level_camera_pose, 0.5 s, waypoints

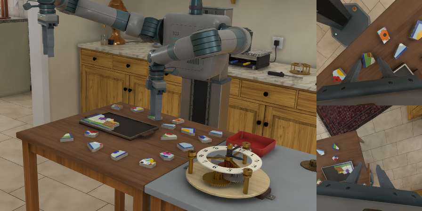R -454 324 1767, 0 100 0, -51 0 86, 53. L 9 587 1778, 0 100 0, 32 0 -95, 62. Base. Camera 607, 1 29 96, 100 -4 0
R387581692500600500449500586053 L502647694500600500532500405062 B500500500

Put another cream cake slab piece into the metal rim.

L502645694500600500532500405044
